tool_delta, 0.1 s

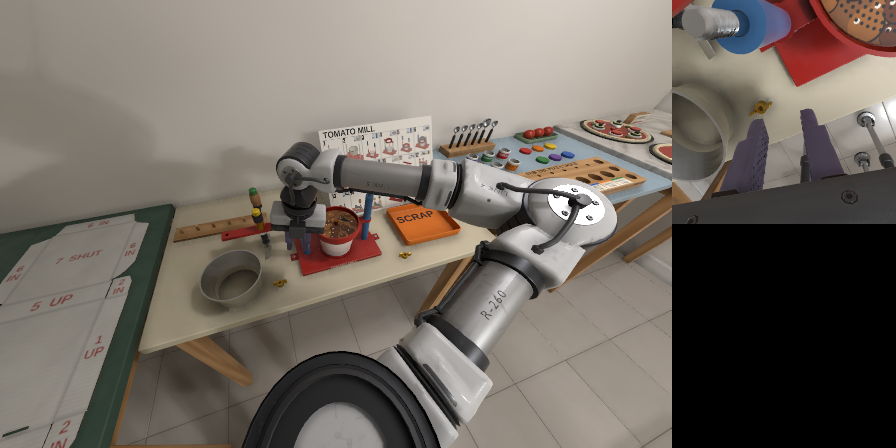R -93 428 348, -14 99 3, 99 14 4, 29. Camera 567, 0 71 70, 100 0 0

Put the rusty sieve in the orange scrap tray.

R533536482492497483500
